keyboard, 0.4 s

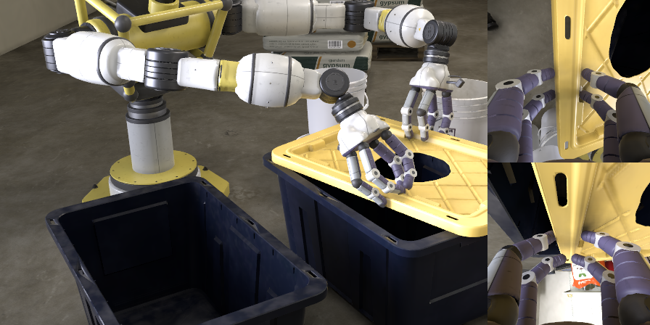R 375 818 1697, 46 76 -45, 76 -8 65, 54, tips 29 -39 235, 29 41 234, -29 18 228, -29 -19 228. L 568 842 2174, -17 94 -28, -72 -32 -61, 59, tips 29 41 234, 29 -43 235, -29 -44 235, -29 40 235. Camera 1226, -2 39 92, 100 5 0

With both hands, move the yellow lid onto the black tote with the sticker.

R> r18 x16 thumb 0 5 -2 index 0 -5 -2 middle 0 -3 0 ring 0 3 0 L> r17 x16 thumb 0 -9 -3 index 0 13 -5 middle 0 13 -5 ring 0 -12 -6
